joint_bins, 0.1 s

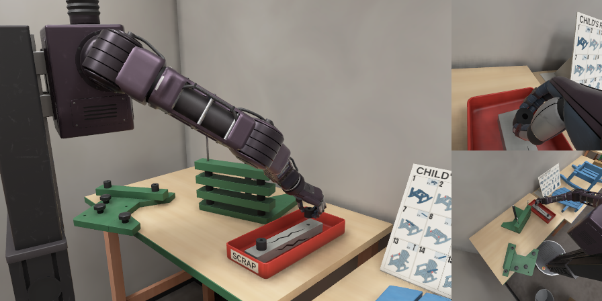R joints 55 24 -92 68 15 -46 120, 603 -80 822, 22 36 -91, 85 -52 0, 20, tips 13 23 104, 18 55 105, 4 56 105, -10 50 102, -23 52 92. Torso joints 763. Base. Camera -93 -900 1290, 45 86 -26, 88 -47 -4

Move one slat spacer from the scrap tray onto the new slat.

128 128 128 128 128 128 128 17 128 128 128 128 128 128 128 128 128 128 128 128 128 128 128 128 128 128 128
